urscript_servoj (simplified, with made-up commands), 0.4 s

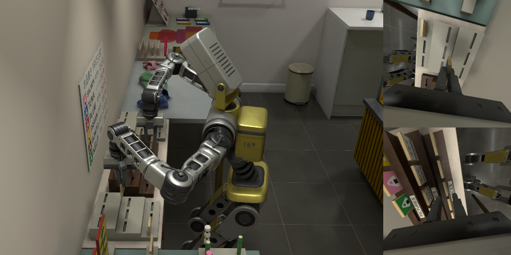R joints 111 19 -100 108 -72 81 -15, 359 -14 138, 0 0 -100, -98 -20 0, 26. L joints 110 77 -93 114 -79 103 -41, 364 351 174, 0 0 -100, 98 20 0, 7. Torso joints 352. Base. Camera -84 1521 1115, 15 -85 -50, -98 -18 3
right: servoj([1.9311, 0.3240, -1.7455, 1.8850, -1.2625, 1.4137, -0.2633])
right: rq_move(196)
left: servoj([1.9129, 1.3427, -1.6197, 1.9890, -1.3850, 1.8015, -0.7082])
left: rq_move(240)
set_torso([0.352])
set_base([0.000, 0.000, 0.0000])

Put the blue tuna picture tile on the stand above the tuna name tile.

right: servoj([1.9632, 0.6406, -1.7954, 2.0212, -1.2812, 1.4527, -0.4422])
left: servoj([1.9440, 1.0256, -1.5847, 1.8988, -1.2856, 1.7948, -0.4693])
left: rq_move(255)
set_torso([0.353])
set_base([0.000, 0.000, 0.0001])
